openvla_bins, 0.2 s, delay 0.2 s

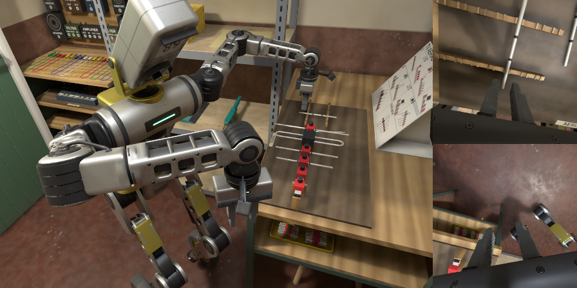R 56 162 660, 5 79 61, -98 15 -11, 35. L 365 -159 1253, 5 79 62, -34 59 -73, 18. Base. Camera 1547, -5 -79 -61

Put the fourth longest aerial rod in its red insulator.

128 128 128 128 128 128 80 128 135 133 128 128 128 43 128 128 128
